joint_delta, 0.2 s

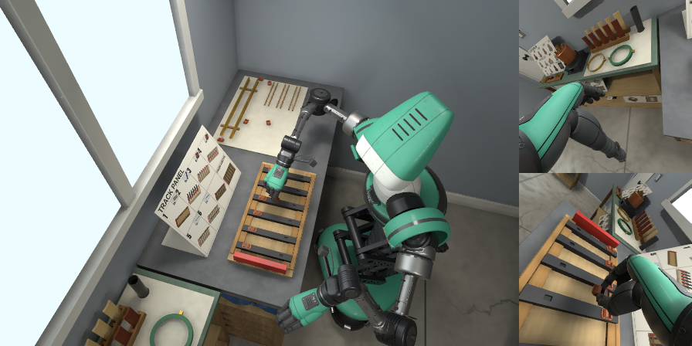R joints 100 63 -76 125 84 -55 9, 497 -87 899, 12 8 -99, 57 81 13, 2, tips 15 35 124, 16 59 125, 7 45 63, -10 43 56, -22 42 51. L joints 65 56 -2 111 56 -113 25, 515 386 1026, 1 -1 -100, -99 -17 -1, 96, tips 15 12 123, 21 -106 124, 4 -106 125, -13 -107 122, -28 -104 102. Torso joints 135. Base. Camera 662 646 2046, -8 -60 -80, -99 14 0

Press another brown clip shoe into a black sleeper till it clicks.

R516364477441468499525498t501511496i502490496m500500501r500500500l500500500 L497500502500500501500500 B500500500
